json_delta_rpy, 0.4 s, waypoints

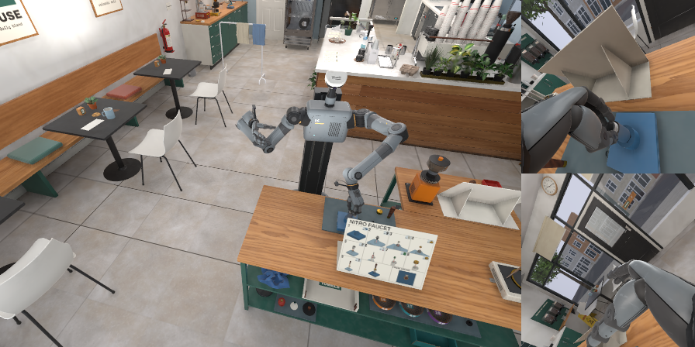R 417 -365 515, 42 91 1, 90 -41 -10, 96, tips 17 -13 122, 29 106 123, 6 107 125, -18 107 121. L 598 149 136, 1 1 -100, -88 -47 -1, 18, tips 17 -29 123, 25 -63 125, 6 -64 124, -14 -43 57. Base. Camera 1649 -282 1315, -74 -8 -67, -11 99 0

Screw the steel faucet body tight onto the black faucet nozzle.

{"right": {"position": {"x": 0.4, "y": 0.0, "z": -0.2}}, "left": {"position": {"x": -2.6, "y": 0.6, "z": -2.3}, "rotation": {"roll": -0.3, "pitch": 0.5, "yaw": -41.5}, "grip": 0.03, "thumb": {"thumb_x": 0.3, "thumb_y": -7.4, "thumb_z": -1.9}, "index": {"index_x": 0.0, "index_y": 5.0, "index_z": -1.2}, "middle": {"middle_x": 0.0, "middle_y": 2.2, "middle_z": -0.2}, "ring": {"ring_x": 0.1, "ring_y": -0.2, "ring_z": -0.2}}}
